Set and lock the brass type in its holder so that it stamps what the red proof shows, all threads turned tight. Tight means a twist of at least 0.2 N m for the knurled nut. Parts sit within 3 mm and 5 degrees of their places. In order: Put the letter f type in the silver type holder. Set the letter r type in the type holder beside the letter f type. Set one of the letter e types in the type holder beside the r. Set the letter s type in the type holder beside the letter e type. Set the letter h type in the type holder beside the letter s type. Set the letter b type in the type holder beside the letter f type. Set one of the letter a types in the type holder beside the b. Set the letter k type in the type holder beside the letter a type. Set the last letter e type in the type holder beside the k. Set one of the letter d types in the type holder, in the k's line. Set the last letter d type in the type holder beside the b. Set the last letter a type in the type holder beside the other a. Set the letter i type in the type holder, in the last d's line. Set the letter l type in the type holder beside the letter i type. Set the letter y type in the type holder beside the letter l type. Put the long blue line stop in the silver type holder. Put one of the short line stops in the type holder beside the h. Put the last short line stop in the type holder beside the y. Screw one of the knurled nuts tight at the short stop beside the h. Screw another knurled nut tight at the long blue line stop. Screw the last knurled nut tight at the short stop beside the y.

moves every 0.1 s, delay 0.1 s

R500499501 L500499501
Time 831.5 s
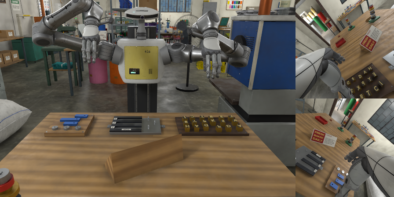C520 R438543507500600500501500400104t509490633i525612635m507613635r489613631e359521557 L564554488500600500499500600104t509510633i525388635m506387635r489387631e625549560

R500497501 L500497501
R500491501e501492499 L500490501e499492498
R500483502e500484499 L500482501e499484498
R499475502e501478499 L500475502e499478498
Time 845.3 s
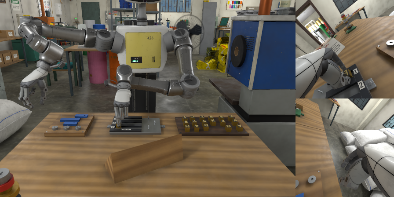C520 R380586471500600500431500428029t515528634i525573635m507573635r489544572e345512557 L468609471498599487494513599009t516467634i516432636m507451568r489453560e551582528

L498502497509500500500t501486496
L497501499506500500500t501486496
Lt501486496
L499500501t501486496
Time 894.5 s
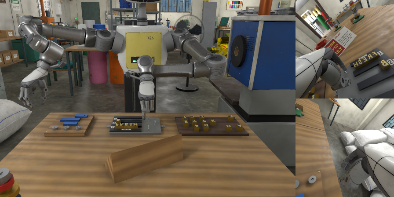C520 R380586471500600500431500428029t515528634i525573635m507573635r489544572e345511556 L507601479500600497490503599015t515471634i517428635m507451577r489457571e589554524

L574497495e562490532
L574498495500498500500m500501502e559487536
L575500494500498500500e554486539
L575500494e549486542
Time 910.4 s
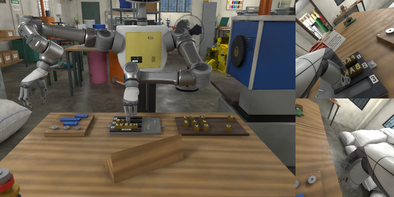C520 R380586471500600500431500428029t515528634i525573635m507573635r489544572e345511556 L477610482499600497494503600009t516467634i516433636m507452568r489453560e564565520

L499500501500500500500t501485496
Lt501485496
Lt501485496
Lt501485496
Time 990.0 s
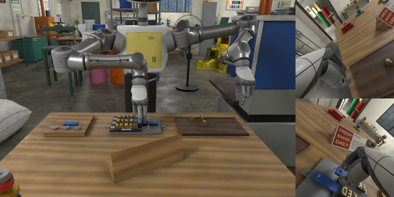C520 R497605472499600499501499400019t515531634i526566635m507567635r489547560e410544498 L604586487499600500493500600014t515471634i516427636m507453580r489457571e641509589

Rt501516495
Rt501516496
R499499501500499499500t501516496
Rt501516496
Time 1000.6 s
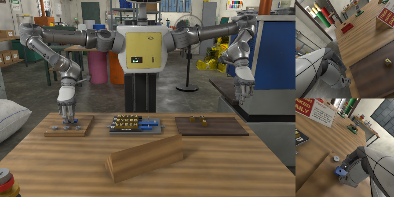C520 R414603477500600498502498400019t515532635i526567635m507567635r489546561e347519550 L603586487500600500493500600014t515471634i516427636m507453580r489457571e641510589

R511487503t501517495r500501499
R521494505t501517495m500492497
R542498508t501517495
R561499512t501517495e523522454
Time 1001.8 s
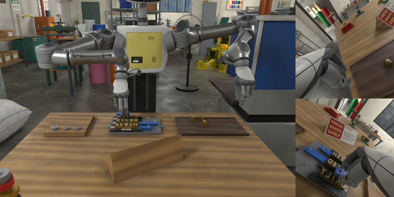C520 R483603490500600498502498400019t515532635i526567635m507567635r489546560e397545502 L604586487500600500493500600014t515471634i516427636m507453580r489457571e641510589

R547505511t501517495
R528502507t501517495e534501491
R512500504t501517495e516495495
Rt501517495
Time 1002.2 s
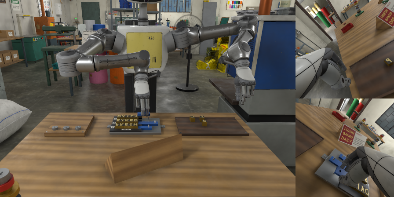C520 R498605494500600497502497400019t515532635i526567635m507567635r489546560e413546497 L604586487500600500493500600014t515471634i516427636m507453580r489457571e641510589

Rt501517495
Rt501517495
Rt501517495
Rt501517495
R498499500t501517495
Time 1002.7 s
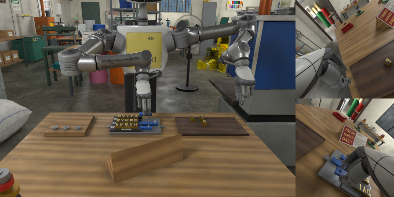C520 R498605494500600497502497400019t515532635i526567635m507567635r489546560e413546497 L604586487499600500493500600014t515471634i516427636m507453580r489457571e641510589

Rt501517495
R498499501t501517495
Rt501517495
Rt501517495
Rt501517495
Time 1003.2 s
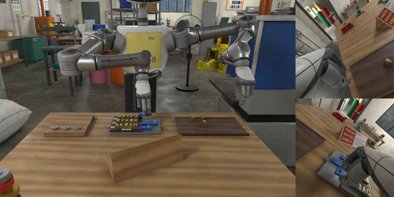C520 R497605493500600497502497400019t515532635i526567635m507567635r489546560e413546497 L604586487499600500493500600014t515471634i516427636m507453580r489457571e641510589

R499501500500501501500t501517495
R500503499500503503500t501517495e510496497
R500503499500503504500t501517495
Rt501517495
Rt501517495
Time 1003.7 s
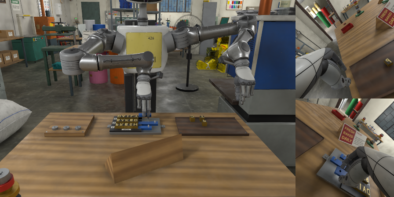C520 R497606493496600498499498400019t515532635i526567635m507567635r489546560e416545496 L604586487499600500493500600014t515471634i516427636m507453580r489457571e641510589

Rt501517495
Rt501517495
Rt501517495e501495499
R500501500t501517495
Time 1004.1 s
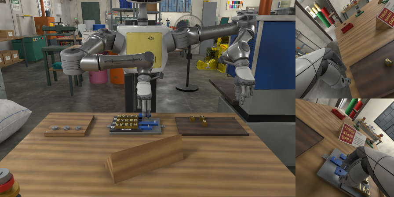C520 R497606493496600498499498400019t515532635i526567635m507567635r489546560e417544496 L604586487500600500493500600014t515471634i516427636m507453580r489457571e641510589

R499502500t501517495e504492499
Rt501517495e502489498
Rt501517495
R499499501t501517495
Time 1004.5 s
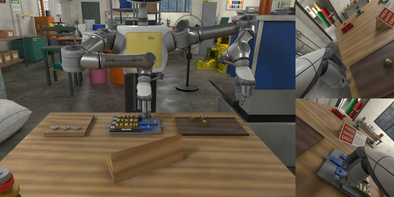C520 R497607493496600498499498400019t515532635i526567635m507567635r489546560e417541496 L604586487500600500493500600014t515471634i516427636m507453580r489457571e641509589

R499502501t501517495m500492496
R499505501t501517495
R499506501t501517495
R499506501t501517495m499492497
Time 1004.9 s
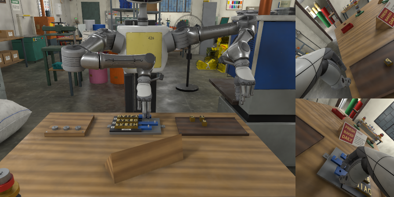C520 R497609493496600498499498400019t515532635i526567635m508567635r489546560e417542496 L604586487500600500493500600014t515471634i516427636m507453580r489457571e641510589

R499504501500498500500t501517495
R499501500500493500500t501517495
R499499500500498500500t501517495
R499499502500512500500t502518495e512503498
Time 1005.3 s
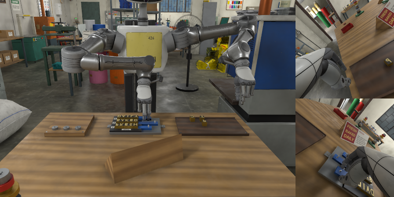C520 R497610493496600498503498400019t515531635i526566635m507567635r489546560e416542496 L604586487500600500493500600014t515471634i516427636m507453580r489457571e641510589

R499500502500514500500t502518495e517497497
R499501501500503500500t502518495i498492498e507487497
R499502501500495500500t502517495m499491496
R499502501500494500500t502517495
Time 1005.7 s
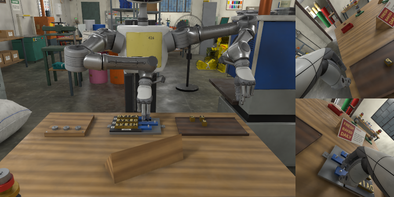C520 R497611493496600498494498400019t515532635i526567636m507568635r489546560e420539495 L604586487499600500493500600014t515471634i516427636m507453580r489457571e641510589

R499502501t501517495
Rt501517495i499491497
Rt501517495
Rt501517495
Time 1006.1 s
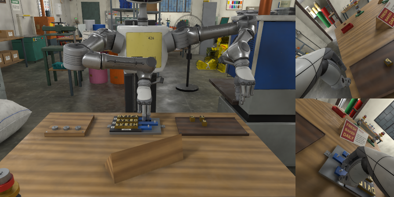C520 R497612493496600498498498400019t515532634i526567636m507567635r489546560e419539495 L604586487500600500493500600014t515471634i516427636m507453580r489457571e641510589

Rt501517495
R499500501500499500500t501509498i499496499m500496499
Rt500499500i499500500m500499500
Ri500501500m500501500
Rt500499500
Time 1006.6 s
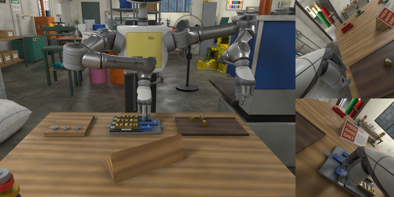C520 R497612493496600498499498400022t515530635i526568636m507569636r489546560e419539495 L604586487500600500493500600014t515471634i516427636m507453580r489457571e641510589

R499498500i500501500m500501500
R499495500t500499500m500501500
R498488500t499496500i500504500m500504500
R496479500i500503500m500503500
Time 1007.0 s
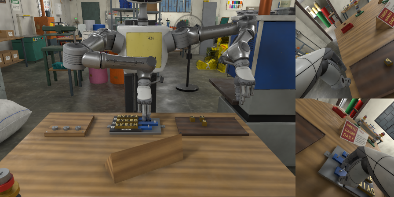C520 R497610493496600498499498400025t515529635i526570636m507571635r489546560e419538495 L604586487499600500493500600014t515471634i516427636m507453580r489457571e641510589

R492479499t500499500i500503500r500498505
R486487497
R472493491500499499500t500502500r500499506
R453494484500497499500r500499506
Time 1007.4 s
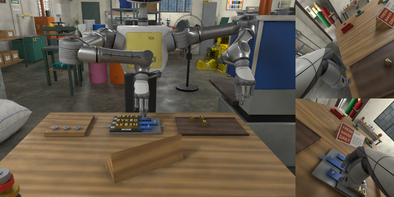C520 R491604490496600498499498400029t515528635i526573636m507572636r489544565e411533496 L604586487499600500493500600014t515471634i516427636m507453580r489457571e641510589

R440495481500496499500r500499505
R436496480500496498500r500499504
R437497479500497498500
R438498480500497499500
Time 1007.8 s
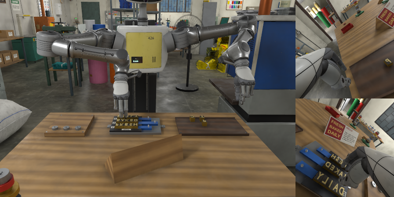C520 R465602481498600498505498400028t515528635i526573636m507572636r489543571e381525509 L603586487500600500493500600014t515471634i516427636m507453580r489457571e641510589

R438501479500497499500
R437503479500497499500
R438504479500497499500
R440506480500497499500
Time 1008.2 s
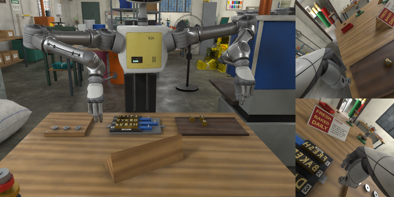C520 R436604471500600498510498401028t515528635i526573636m507572636r489543571e361520527 L603586487499600500493500600014t515471634i516427636m507453580r489457571e641510589

R450505484500497499500
R465504489
R481502494
R493500498
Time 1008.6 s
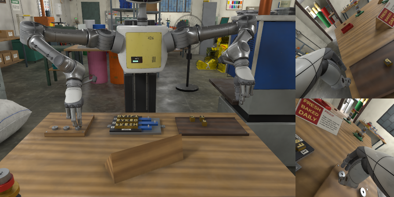C520 R423606466501600499513499401028t515528635i526573636m507572636r489543571e354518537 L603586487500600500493500600014t515471634i516427636m507453580r489457571e641510589

hold
hold
hold
R501499501
R502499501
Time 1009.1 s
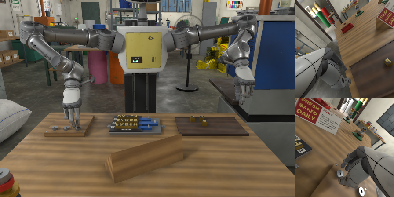C520 R423605466500600498512498401028t515528635i526573636m507572636r489543571e354518537 L603586487500600500493500600014t515471634i516427636m507453580r489457571e641510589

hold
hold
hold
R500504502500499500500
R499509502
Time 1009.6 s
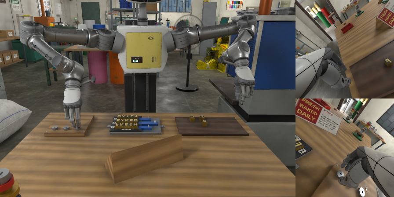C520 R424606466500600498512498401028t515528635i526573636m507572636r489543571e354518536 L603586487500600500493500600014t515471634i516427636m507453580r489457571e641510589

R499510501
R500509501
R500506501
R500504501
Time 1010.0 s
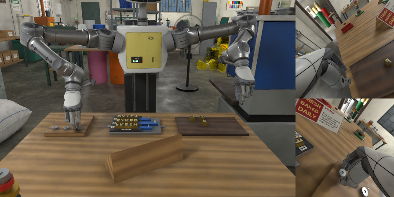C520 R424610466500600499513499401028t515528635i526573636m507572636r489543571e355520536 L603586487500600500493500600014t515471634i516427636m507453580r489457571e641510589

hold
hold
hold
R500502501499499500500t501504500i500495500m500496500
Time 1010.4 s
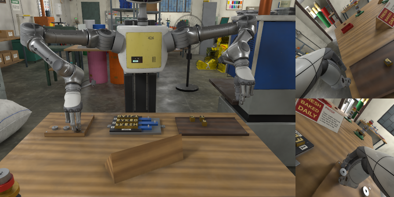C520 R424610466500600499513499401028t515529635i526573636m507572636r489543571e355520535 L603586487500600500493500600014t515471634i516427636m507453580r489457571e641510589

Rt501506500i500493500m500494500
R499501501i500493500
R499500500t501507499i500498499m500499499
Rt501507499m500500499
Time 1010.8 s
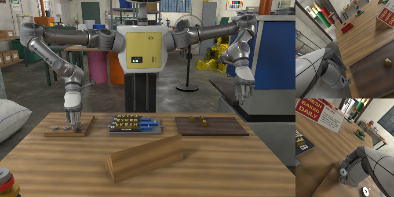C520 R424610466500600498514498401021t515532635i526568636m507569636r489543571e355520536 L604586487500600500493500600014t515471634i516427636m507453580r489457571e641510589

Rt501506499i499494499m500496499
Rt501512497i499491498m500493498r500501498
Rt502517495i498488497m499490497r500500497
Rt502519494i498488496m499491496r500500497
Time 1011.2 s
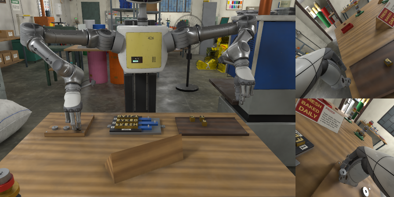C520 R423610466500600498514498401018t516533635i526567636m507567635r489544569e355520536 L603586487500600500493500600014t515471634i516427636m507453580r489457571e641510589

R500500501t502519494m499491497r500500497
Rt502519494r500500497
Rt502519494r500500497
R500498501t501519494m500491496r500501497
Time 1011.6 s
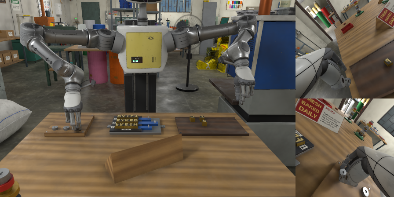C520 R423610466500600498514498401017t516533635i526566636m506567636r489544566e355520536 L603586487500600500493500600014t515471634i516427636m507453580r489457571e641510589

R500496501t501519494r500501497
R500489501t501519494r500501497
R500483501t501519494r500501497
R502480501t501519494
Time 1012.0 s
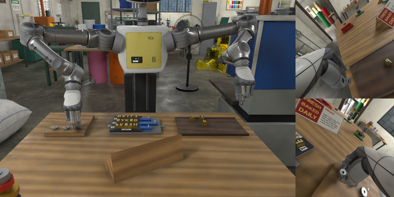C520 R423606466500600498514498401017t516533635i526566636m506567635r489545562e354518537 L603586487500600500493500600014t515471634i516427636m507453580r489457571e641510589

R505480502t501519494r500501499e501490500
R511486502500499500500t501519494r500501499e505493494
R519494501500496500500t501519494
R537498502500492500500t501519494
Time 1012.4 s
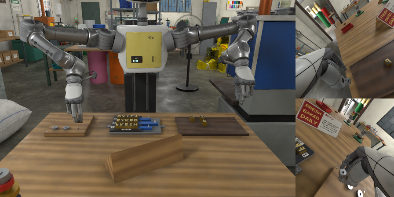C520 R428601467500600498517498401017t516533635i526566636m506567635r489546560e356516535 L603586487500600500493500600014t515471634i516427636m507453580r489457571e641509589

R554498504500489500500t501519494m500492497
R563499505500488500500t501519494
R565500505500487500500t501519494
R564501505500487500500t501519494e538509462
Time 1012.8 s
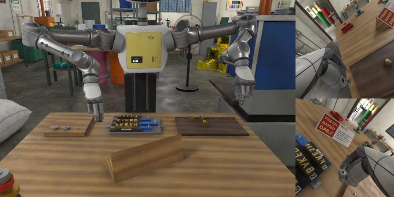C520 R457601469500600498535498407017t516533635i526566636m507567636r489546560e367520521 L604586487500600500493500600014t515471634i516427636m507453580r489457571e641509589

R563502505500488499500t501519494
R563503505500488499500t501519494
R563504505500487500500t501519494
R562506505500487500500t501519494
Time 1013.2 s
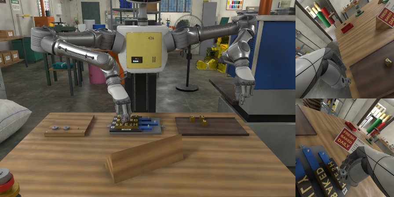C520 R484603471500600499552499415017t516533635i526566636m507567636r489546560e385525507 L604586487500600500493500600014t515471634i516427636m507453580r489457571e641510589

R558506504500489499500t501519494
R542504503500492499500t501519494
R525502503499495499500t501519494
R510501502499497499500t500519494
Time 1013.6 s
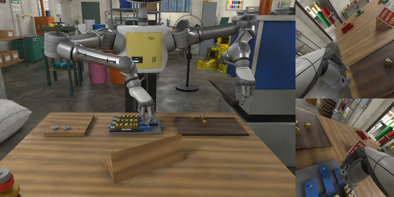C520 R500605472500600499561499420017t516533635i526566636m507567636r489546560e400528500 L604586487499600500493500600014t515471634i516427636m507453580r489457571e641510589

R502500501t500519494
Rt500519494
Rt500519494
Rt500519494
Rt500519494
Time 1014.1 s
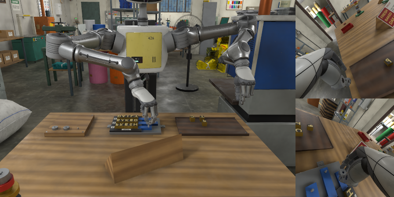C520 R501605472501600499562498421017t516533635i526566636m507567636r489546560e401529499 L604586487499600500493500600014t515471634i516427636m507453580r489457571e641510589

R498499501t500519494
R497499501t500519494
Rt500519494
Rt500519494
Rt500519494
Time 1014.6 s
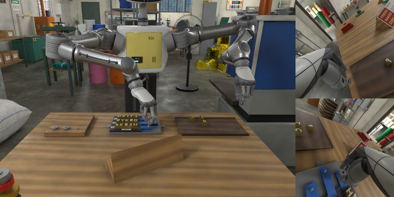C520 R500605472501600499561498421017t516533635i526566636m507567636r489546560e400529500 L604586487499600500493500600014t515471634i516427636m507453580r489457571e641510589

Rt500519494
R499500500501501500500t500519494
R499501499503501499500t500519494
R499503499503501498500t500519494
R499503500t500519494
R499502501t500519494
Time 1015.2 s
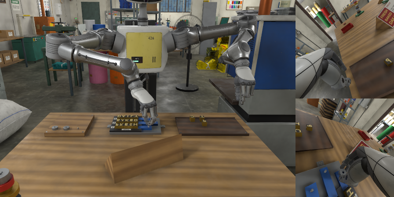C520 R500606471503600502560500420017t516533635i526566636m507567636r489546560e400530500 L604586487500600500493500600014t515471634i516427636m507453580r489457571e641510589

R499501501t500519494
Rt500519494
R498500501t500519494
Rt500519494
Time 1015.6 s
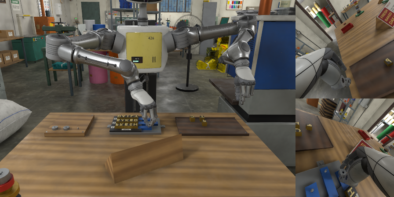C520 R500607471503600502560500420017t516533635i526566636m507567636r489546560e400530500 L604586487499600500493500600014t515471634i516427636m507453580r489457571e641510589

R499501501t500519494
R500502501t500519494
R499503501t500519494
R499502501t500519494
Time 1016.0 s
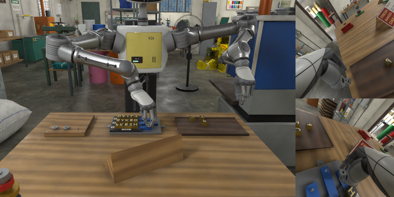C520 R500608471503600502560500420017t516533635i526566636m507567636r489546560e400531500 L604586487500600500493500600014t515471634i516427636m507453580r489457571e641510589

Rt499519494
Rt499519494
Rt499519494
Rt499519494
R499499501501506500500t499519494i498489497
R499499501501518500500t499518494
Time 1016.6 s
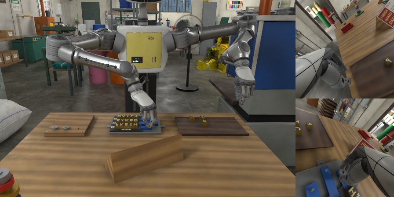C520 R500608471503600502560500420017t516533635i526566636m507567636r489546560e401531499 L604586487500600500493500600014t515471634i516427636m507453580r489457571e641510589

R499499501500533500500t499518494
R499500501500548501500t499518494m500492497
R500499501500557501500t499518494
R500499501499560501500t499518494
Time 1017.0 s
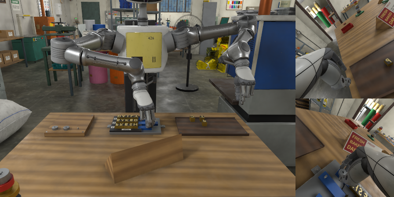C520 R500608471504600502509501400017t516533635i526566636m507567636r489546560e413536496 L604586487500600500493500600014t515471634i516427636m507453580r489457571e641510589

R500500501499560501500t499518494i498490497m500493497e558510492
R500500501500560501500t499519494i498491497e562491494
R500500501500560501500t499519494e561473496
R499499501500560502500t499519494m499494498e559469501 Le499499497
